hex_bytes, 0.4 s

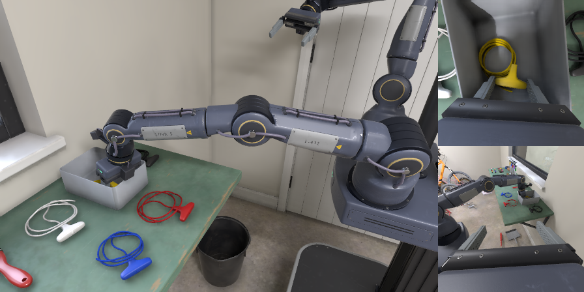R 231 192 1025, -59 47 -66, -78 -10 62, 110. L -284 541 666, -24 96 17, 61 1 79, 68. Camera 1402, 1 51 86, 100 -1 0

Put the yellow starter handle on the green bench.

8008038038008008000007FF8065DA800800800785
